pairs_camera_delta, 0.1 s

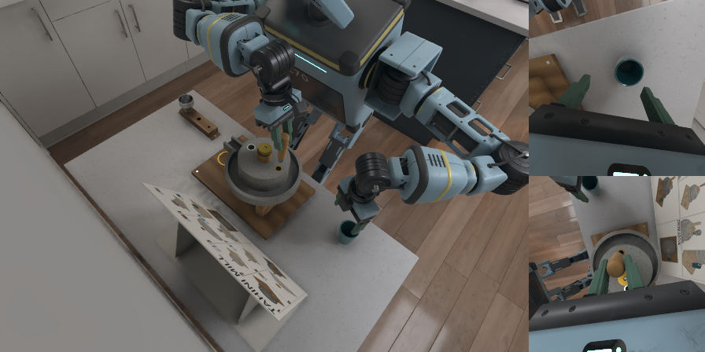R 46 -86 768, 14 70 70, -69 58 -44, 25. L 229 110 855, -5 56 83, 36 78 -51, 85. Base. Camera 864, 4 -57 -82

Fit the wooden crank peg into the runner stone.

R: position x=-4 y=+6 z=+1 rotation rx=-0.2 ry=-0.1 rz=+0.1 grip=-6 | L: position x=+18 y=+18 z=+6 rotation rx=-0.3 ry=-2.1 rz=-3.1 | base forward=+0 left=+0 turn_left=+0.0
